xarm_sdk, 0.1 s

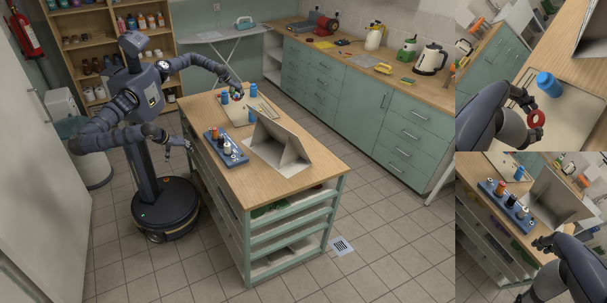R 432 -363 1093, 0 0 -100, 56 83 0, 96, tips 15 -12 123, 21 106 124, 4 106 125, -13 107 122, -28 104 102. L 509 379 1002, 0 0 -100, -98 -18 0, 29, tips 15 -24 124, 24 -67 126, 6 -67 125, -10 -43 56, -22 -42 51. Base. Camera 994 -1260 1930, -26 73 -63, 96 29 -5
right.set_servo_cartesian([431.7, -362.9, 1093.3, 179.8, 0.2, 145.7])
right.set_gripper_position(850)
right.move_thumb(15.0, -12.0, 123.1)
right.move_index(21.1, 105.7, 124.2)
right.move_middle(4.0, 106.2, 125.3)
right.move_ring(-12.5, 106.7, 121.6)
right.move_little(-28.1, 104.4, 102.2)
left.set_servo_cartesian([509.0, 379.4, 1002.5, -179.9, 0.3, -79.7])
left.set_gripper_position(254)
left.move_thumb(14.9, -23.6, 124.4)
left.move_index(23.6, -67.2, 125.8)
left.move_middle(6.2, -67.4, 125.4)
left.move_ring(-10.5, -43.4, 55.7)
left.move_little(-21.9, -42.1, 51.2)
base.move(0.0, 0.0, 0.0)

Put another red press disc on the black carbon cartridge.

right.set_servo_cartesian([431.9, -362.7, 1093.3, 179.8, 0.2, 145.7])
right.move_thumb(14.9, -11.9, 123.1)
left.set_servo_cartesian([510.4, 323.8, 1003.4, -180.2, -0.1, -82.7])
left.set_gripper_position(121)
left.move_thumb(15.9, -35.6, 121.6)
left.move_index(23.0, -61.1, 124.3)
left.move_middle(5.7, -61.3, 123.2)
left.move_ring(-10.2, -42.9, 55.7)
left.move_little(-21.5, -42.0, 51.3)
base.move(-0.1, 0.1, 0.0)
